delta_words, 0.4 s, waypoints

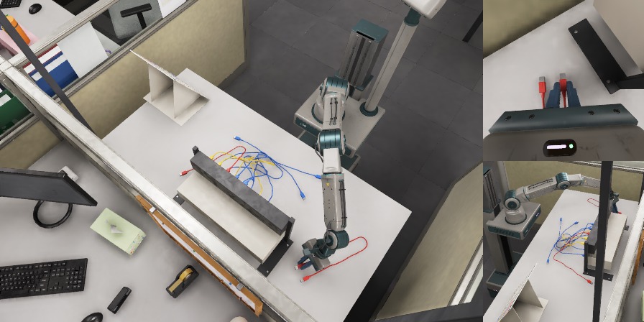R 193 1394 280, -46 86 -22, -42 1 91, 13. Base. Camera 1431, -3 88 48, 100 4 0

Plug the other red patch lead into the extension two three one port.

R right 46 up 70 away 22 ccw 4 close 13 B500500500
